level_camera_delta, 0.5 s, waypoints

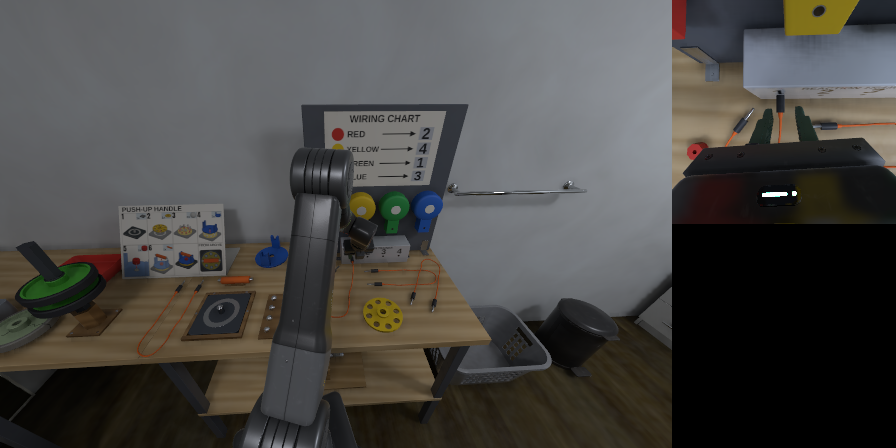R 79 603 725, -6 87 49, 99 0 13, 31. Base. Camera 1484, 0 53 85, 100 0 0

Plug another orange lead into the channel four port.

R575472483500419501500 B500500500
